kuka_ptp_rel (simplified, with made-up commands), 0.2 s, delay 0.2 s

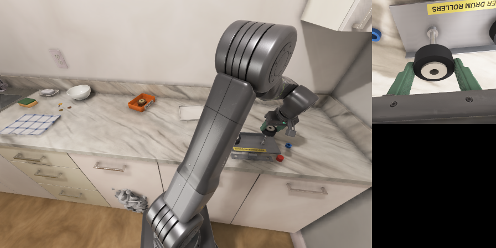R joints 56 34 77 18 55 -52, 380 -476 115, 37 -8 -93, 21 98 0, 60. Torso joints 466. Base. Camera -86 -14 600, 75 -10 -66, -13 -99 0

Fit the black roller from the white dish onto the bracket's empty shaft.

PTP_REL {A1 -0.03, A2 0.37, A3 0.46, A4 0.19, A5 -0.80, A6 -0.29}
GRIP(50.2)
